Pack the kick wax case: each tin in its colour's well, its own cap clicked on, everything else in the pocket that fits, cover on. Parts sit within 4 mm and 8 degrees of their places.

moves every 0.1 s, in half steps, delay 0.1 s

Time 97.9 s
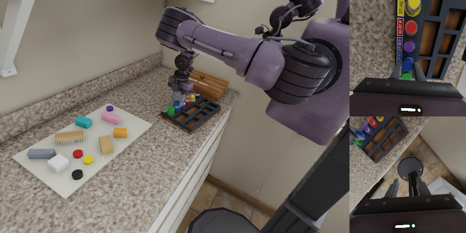C536 R591575431500600500595500531048e654478466 L520631455500600500579500438031e506532389

L501508497
L501508497
L501506497
L501506497
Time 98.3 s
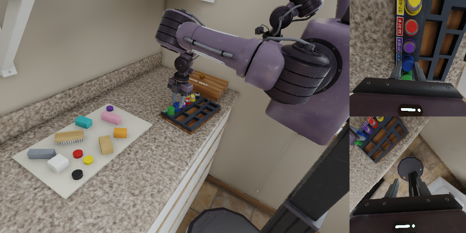C536 R591575431500600500595500531048e654478466 L520634455500600500579500438031e506533389

L502508499
L501510497
L501514497
L501516497
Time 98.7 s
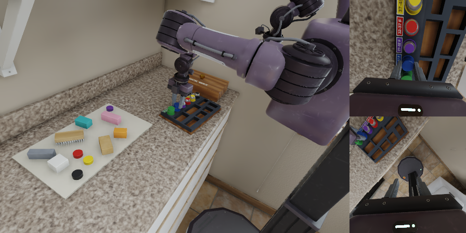C536 R591575431500600500595500531048e654478466 L520634455500600500579500438031e506534389

hold
L501512497
L501508497
L501504497
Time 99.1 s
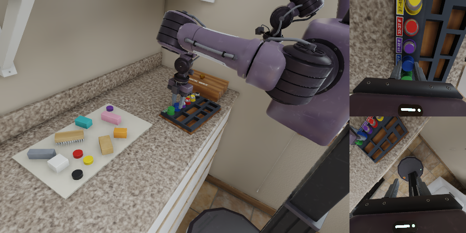C536 R591575431500600500595500531048e654478466 L520634455500600500579500438031e506534389

L501500497
L501498497
hold
hold
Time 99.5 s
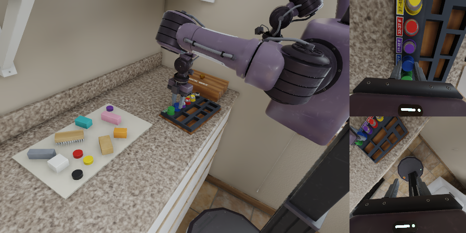C536 R591576432500600500595500531048e654478466 L520634455500600500579500438031e506534389

L501498497500500500510
L501498497500500500507
hold
hold
hold
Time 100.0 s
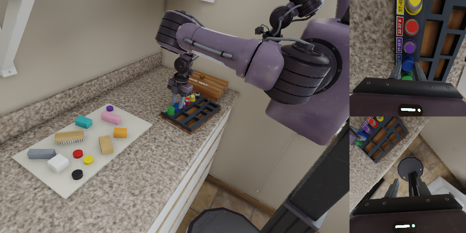C536 R591575431500600500595500531048e654478466 L520634455500600500579500438039e506534389

hold
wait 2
L503480496
L496458497
L469448493502494499500
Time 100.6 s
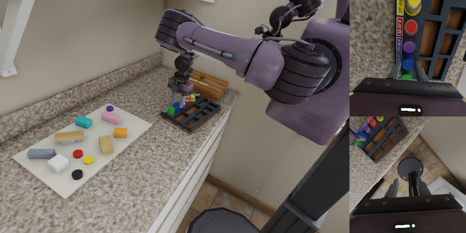C536 R591575432500600500595500531048e654478466 L520631455500600500579500438038e506533389

L442450488504488498500
L418464486507478496500e479484464
L404484485509468495503e477498460
L400496485511464494500e481506463
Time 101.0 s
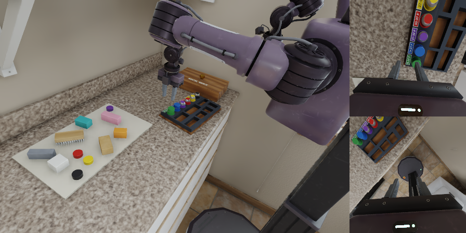C536 R591575431500600500595500531048e654478466 L506622453502600504586500449038e502528382

Re498502501 L400502485511464494500
L400500487512466496500
L401500488512466498504
L400502487512464498500
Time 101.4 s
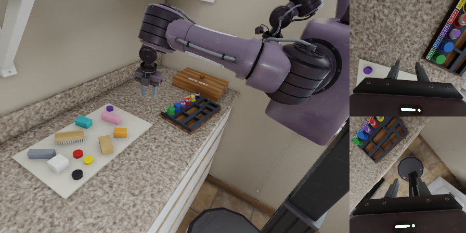C536 R591575431500600500595500531048e655478466 L482623451504599513597500475042e497529373

L399500488512464498500
L400502485512464501500
L400500487513464502500
L402506486513466502500
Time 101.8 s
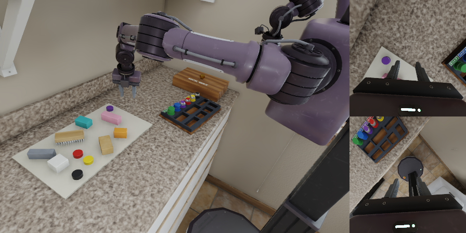C536 R591575431500600500595500531048e654478466 L459623448500597523600500502042e496534369

L408512487510470502503
L439520491505482502500
L470524495504494503500
L492516497501498502500
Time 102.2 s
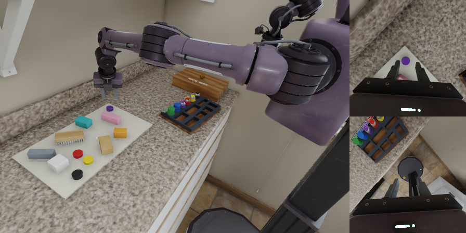C536 R590575431500600500595500531048e654478466 L442627446495596528598499520044e498539374

L501502497
L505498497
hold
hold
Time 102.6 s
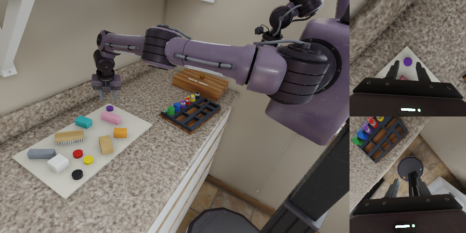C536 R591575431500600500595500531048e654478466 L440629446494596528598500521045e499541376

hold
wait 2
L508496498
L511496499
hold
